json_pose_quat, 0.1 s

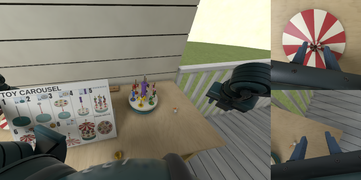R 475 -211 202, 47 -24 -85, -45 -89 0, 46. L 201 802 69, -6 25 -97, 98 22 0, 41. Base. Head 20 40. Camera 109 29 501, 72 26 -64, 34 -94 0
{"right": {"position": [0.475, -0.211, 0.202], "rotation": [0.065, 0.935, -0.224, 0.269], "gripper": 0.046}, "left": {"position": [0.201, 0.802, 0.069], "rotation": [0.102, -0.620, -0.774, -0.079], "gripper": 0.041}, "base": [0.000, 0.000, 0.000], "head": [0.350, 0.697]}

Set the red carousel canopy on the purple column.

{"left": {"position": [0.201, 0.802, 0.053], "rotation": [0.101, -0.620, -0.774, -0.082]}}
